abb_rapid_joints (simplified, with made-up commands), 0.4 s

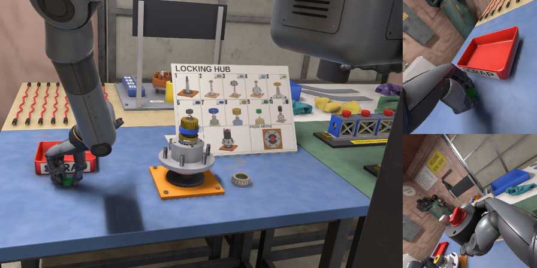R joints -67 62 12 125 13 30 113, 349 -352 346, 41 88 -26, 91 -42 0, 77, tips 9 1 123, 28 93 125, 6 95 125, -17 96 121. L joints 58 43 -119 69 24 -41 135, 594 301 16, 0 0 -100, -82 -58 0, 22, tips 16 -28 123, 25 -68 125, 6 -65 123, -14 -43 56. Torso joints 912. Base. Camera -294 539 505, 76 -55 -36, -56 -83 8
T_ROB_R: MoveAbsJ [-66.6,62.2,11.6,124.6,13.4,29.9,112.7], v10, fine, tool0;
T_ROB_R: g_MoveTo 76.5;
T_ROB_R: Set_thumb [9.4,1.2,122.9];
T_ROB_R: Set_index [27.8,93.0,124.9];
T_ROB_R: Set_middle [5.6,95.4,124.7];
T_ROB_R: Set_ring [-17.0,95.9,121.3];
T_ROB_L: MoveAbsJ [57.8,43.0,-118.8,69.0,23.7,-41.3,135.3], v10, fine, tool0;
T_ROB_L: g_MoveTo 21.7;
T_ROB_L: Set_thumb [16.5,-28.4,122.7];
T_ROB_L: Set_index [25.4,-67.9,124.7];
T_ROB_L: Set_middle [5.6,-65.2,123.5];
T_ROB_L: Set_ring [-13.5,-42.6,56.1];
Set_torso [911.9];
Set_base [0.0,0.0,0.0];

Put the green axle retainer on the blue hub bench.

T_ROB_R: MoveAbsJ [-67.1,62.1,12.0,124.9,13.3,29.8,112.7], v10, fine, tool0;
T_ROB_R: g_MoveTo 61.6;
T_ROB_R: Set_thumb [17.9,43.9,118.1];
T_ROB_R: Set_index [25.8,68.6,124.7];
T_ROB_R: Set_middle [5.6,81.2,123.9];
T_ROB_R: Set_ring [-16.0,89.1,122.0];
T_ROB_L: MoveAbsJ [57.7,43.0,-118.8,68.9,23.6,-41.2,135.4], v10, fine, tool0;
T_ROB_L: g_MoveTo 52.8;
T_ROB_L: Set_thumb [16.4,-9.9,123.2];
T_ROB_L: Set_index [27.1,-87.0,124.1];
T_ROB_L: Set_middle [5.6,-83.4,124.4];
T_ROB_L: Set_ring [-13.5,-42.0,61.8];
